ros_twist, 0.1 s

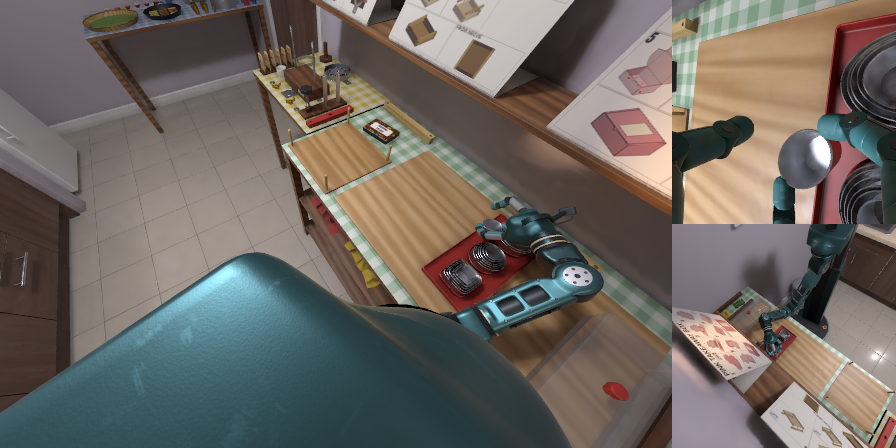R 637 11 114, 45 54 -71, -46 -54 -70, 57, tips 0 -35 152, 33 19 153, -33 19 153. Base. Head 49 59. Camera 75 51 651, 34 39 -85, 75 -66 0

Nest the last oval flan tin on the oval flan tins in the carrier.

twist: {linear: {x: 0.054, y: -0.058, z: 0.026}, angular: {x: 0.02, y: 0.03, z: -0.69}}
gripper: {position: 0.042}
thumb: {thumb_x: 0.000, thumb_y: 0.000, thumb_z: 0.000}
index: {index_x: 0.000, index_y: 0.000, index_z: 0.000}
middle: {middle_x: 0.000, middle_y: -0.010, middle_z: 0.000}
cmd_vel: {linear: {x: 0.000, y: 0.000}, angular: {z: 0.00}}
head: {pan: 0.00, tilt: 0.00}
